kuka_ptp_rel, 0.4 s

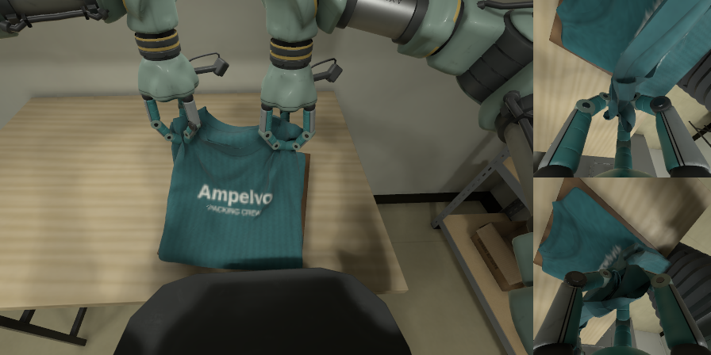R joints 99 21 -81 97 -119 126 38, 455 -56 209, -10 1 -100, -99 6 10, 2, tips 0 -15 144, 6 5 142, -4 4 141. L joints 111 29 -102 94 -103 111 -102, 491 137 209, -9 1 -100, -62 -79 5, 6, tips 0 10 147, 5 -10 147, -11 -2 147. Torso joints 307. Base. Head -3 50. Camera 104 -3 537, 64 -3 -77, -5 -100 0

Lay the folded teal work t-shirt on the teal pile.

R: PTP_REL {A1 -2.15, A2 -0.62, A3 -2.54, A4 -6.73, A5 0.44, A6 -1.76, A7 -5.44}
R: GRIP(24.0)
L: PTP_REL {A1 -3.15, A2 -3.56, A3 -2.08, A4 -8.63, A5 0.57, A6 -0.17, A7 -5.40}
L: GRIP(45.0)
